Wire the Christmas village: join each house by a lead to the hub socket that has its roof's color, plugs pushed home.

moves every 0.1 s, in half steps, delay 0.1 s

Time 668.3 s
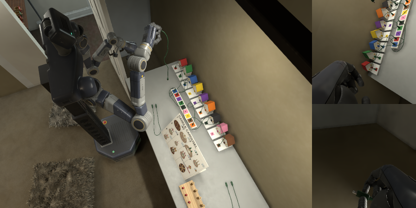C564 R501681445569539561476433570001t519535606i520556607m506545563r490543556l478541551e477737348 L448801509505594534401500514011t517472606i518435608m506457575r490460566l478461560e368804477

R502498528500500496500
Rt501507497i500493497m500500499
Rt501504498i500496498l501501500
R500502496
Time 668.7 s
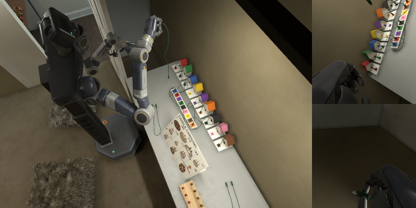C564 R502680451569538561474434570001t519535606i519556608m506545563r490543556l478541551e478736350 L448801509505594534401500514011t517472606i518435608m506457575r490460566l478461560e367804477

hold
hold
hold
R496502498
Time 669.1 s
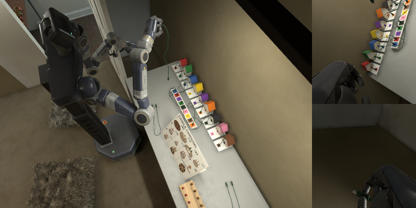C564 R502680450569538561474434570002t519534606i519556608m506545562r490543556l478542551e478736350 L448801509505594534401500514011t517472606i518435608m506457575r490460566l478461560e367804477

hold
R496502498
hold
hold
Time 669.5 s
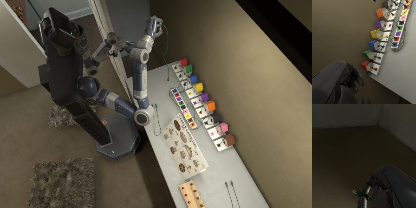C564 R502680450569538561474434570002t519534606i519556608m506545562r490543556l478542551e478736350 L448801509505594534401500514011t517472606i518435608m506457575r490460566l478461560e367804477

hold
R496504500 L496504500
R496510500e502506504 L496512500e507512512
R496520498e502516504 L498522500e507524514
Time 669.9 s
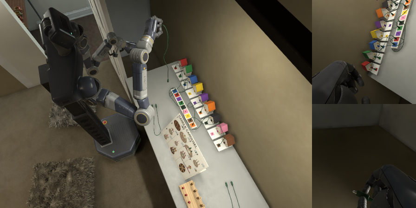C564 R502681450569538561474434570002t519534606i519556608m506545562r490543556l478542551e478737350 L448801509505594534401500514011t517472606i518435608m506457575r490460566l478461560e367805477

R498530500e502524504 L498530500e507532514
R498540500e500532502 L498540500e505536508
R498548500e500540500 L498550500e500540502
R496550498e500542500 L498550498e500540500
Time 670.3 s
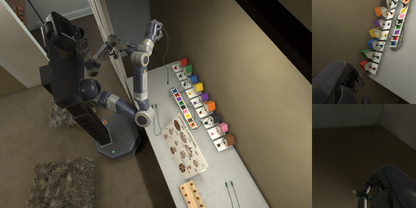C564 R502688450569538561474434570002t519534606i519556608m506545562r490543556l478542551e478746350 L448809509505594534401500514011t517472606i518435608m506457575r490460566l478461560e367813476

R496544498e500538502 L496544500e502540506
R496544500e502536502 L496544500e505540508
R496544500e502536504 L496544500e505542508
R496544500e502536504 L498544500e505542510
